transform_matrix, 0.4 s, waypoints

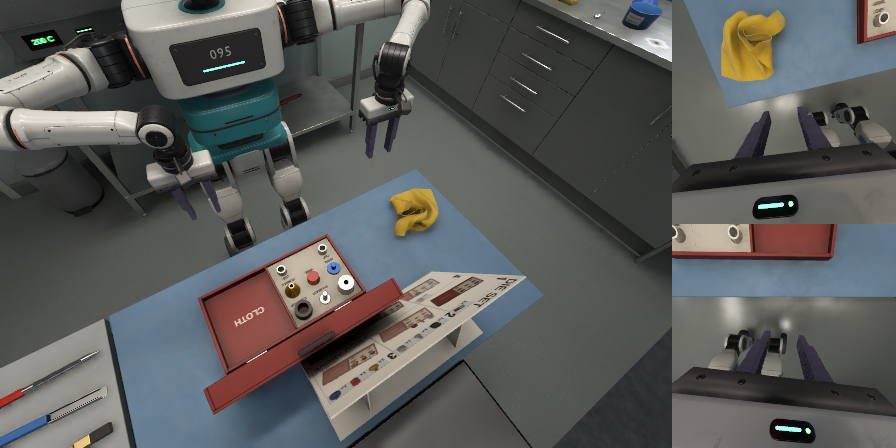R 349 -171 143, 0 0 -100, -6 -100 0, 50. L 371 327 168, 1 0 -100, 0 -100 0, 50. Base. Camera 905 -89 783, -49 26 -83, 45 89 2
right matrix: 0.998 -0.057 0.005 0.349 -0.057 -0.998 0.000 -0.171 0.005 0.000 -1.000 0.143; gripper: 0.050
left matrix: 1.000 -0.001 0.005 0.371 -0.001 -1.000 0.001 0.327 0.005 -0.001 -1.000 0.168; gripper: 0.050
base: 0.000 0.000 0.000

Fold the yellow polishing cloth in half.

right matrix: 0.998 -0.057 0.001 0.350 -0.057 -0.998 -0.001 -0.171 0.001 0.001 -1.000 0.142
left matrix: 1.000 -0.001 0.002 0.372 -0.001 -1.000 0.000 0.328 0.002 0.000 -1.000 0.168
base: -0.004 0.000 0.022
